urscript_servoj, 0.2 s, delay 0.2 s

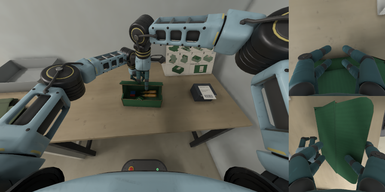R joints 117 9 -109 79 -68 79 68, 511 4 233, 14 0 -99, -99 6 -14, 88, tips 19 -37 131, 19 67 131, -19 27 131, -19 -37 131. L joints 90 8 -104 46 -80 59 -58, 663 35 95, 27 -23 -93, -12 -97 20, 23, tips 19 20 131, 19 -20 131, -19 -20 131, -19 20 131. Torso joints 672. Base. Head 0 52. Camera 129 0 565, 61 0 -79, 0 -100 0
servoj([2.0497, 0.1651, -1.9044, 1.3836, -1.1893, 1.3798, 1.1842]) # right
rq_move(53) # right
set_thumb([0.019, -0.037, 0.131]) # right
set_index([0.019, 0.067, 0.131]) # right
set_middle([-0.019, 0.027, 0.131]) # right
set_ring([-0.019, -0.037, 0.131]) # right
servoj([1.5649, 0.1342, -1.8111, 0.8072, -1.3956, 1.0287, -1.0100]) # left
rq_move(202) # left
set_thumb([0.019, 0.020, 0.131]) # left
set_index([0.019, -0.020, 0.131]) # left
set_middle([-0.019, -0.020, 0.131]) # left
set_ring([-0.019, 0.020, 0.131]) # left
set_torso([0.672])
set_base([0.000, 0.000, 0.0000])
set_head([-0.0015, 0.9072])

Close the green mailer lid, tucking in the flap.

servoj([2.1512, 0.2017, -1.9728, 1.6528, -1.3997, 1.2210, 1.4319]) # right
rq_move(80) # right
set_thumb([0.019, -0.038, 0.131]) # right
set_index([0.019, 0.064, 0.131]) # right
set_middle([-0.019, 0.035, 0.132]) # right
servoj([1.5722, 0.1636, -1.8183, 0.8659, -1.4055, 1.0212, -0.9776]) # left
rq_move(201) # left
set_middle([-0.019, -0.021, 0.131]) # left
